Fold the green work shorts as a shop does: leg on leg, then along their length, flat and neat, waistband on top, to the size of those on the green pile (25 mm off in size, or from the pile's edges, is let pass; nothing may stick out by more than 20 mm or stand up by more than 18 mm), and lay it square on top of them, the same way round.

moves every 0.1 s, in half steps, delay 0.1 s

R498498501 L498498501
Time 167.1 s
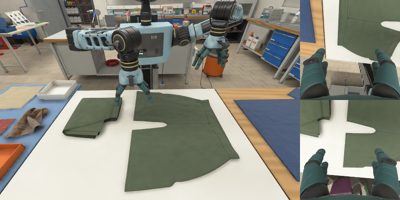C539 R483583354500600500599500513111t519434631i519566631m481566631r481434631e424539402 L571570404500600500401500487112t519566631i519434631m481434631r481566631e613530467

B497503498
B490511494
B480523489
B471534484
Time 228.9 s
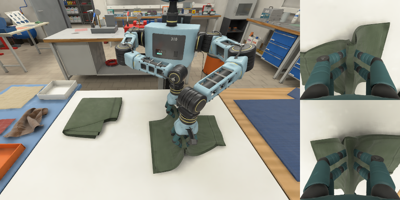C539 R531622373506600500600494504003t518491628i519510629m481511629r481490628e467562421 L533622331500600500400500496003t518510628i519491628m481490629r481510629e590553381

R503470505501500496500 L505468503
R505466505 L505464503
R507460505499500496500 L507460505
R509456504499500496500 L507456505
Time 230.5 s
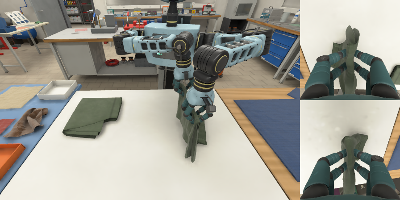C539 R540589379518598500598482503003t518491628i519510629m481512629r481491628e468549421 L541589337500600499400500497003t518510628i519491628m481490629r481510629e602539385

R523438534501500494500 L523436532
R522442537501500494500 L523440534
R522446537501502494500 L523444536
R522450538501502494500 L522450538
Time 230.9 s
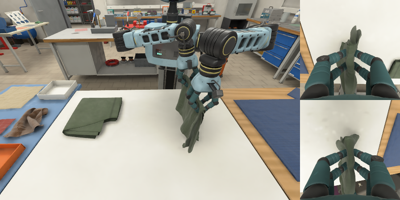C539 R544580384521598500598479503003t518491628i519511629m481512629r481491628e468545422 L545580342500600500400500498003t518510628i519491628m481490629r481510629e606536387

R520454539501502494500 L520454539
R520460539 L520460539
R520464539499500494500 L518462537500502500500
R518470537 L518468537
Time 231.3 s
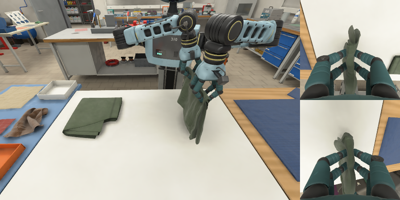C539 R547574389523597500597477502003t518491628i519511629m481512629r481491628e469543422 L548574347500600500400500498003t518510628i519491628m481490629r481510629e610534390

R518474537501500496500e501486504 L517472535
R515478536501500496500 L517478535
R515482534 L515482534
R513484532 L512484530
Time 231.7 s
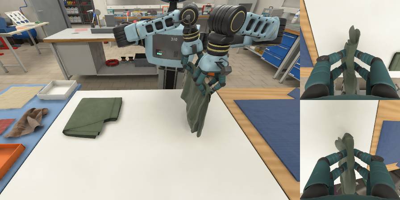C539 R550570394525597500597475502003t518491628i519511629m481512629r481491628e469541423 L551570352500600500400500499003t518510628i519491628m481490629r481510629e614533392

R512486528 L512486528
R511488526499500496500 L509486527
R509490525 L509488525
R509490523 L508490521
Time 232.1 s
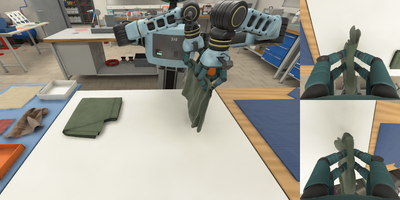C539 R552568398526596500596474501003t518491628i519511629m481512629r481491628e469540423 L553568356500600500400500499003t518510628i519491628m481490629r481510629e617533393

R506492519502500498500 L506492519
R505492517 L505494515
R505494513 L505494513
R502496510
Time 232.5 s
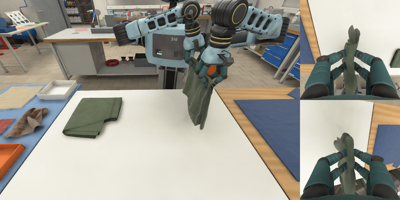C539 R554568400527596500596473501003t518491628i519511629m481512629r481491628e470540423 L554568358500600500400500499003t518510628i519491628m481490629r481510629e619533394

hold
hold
hold
hold
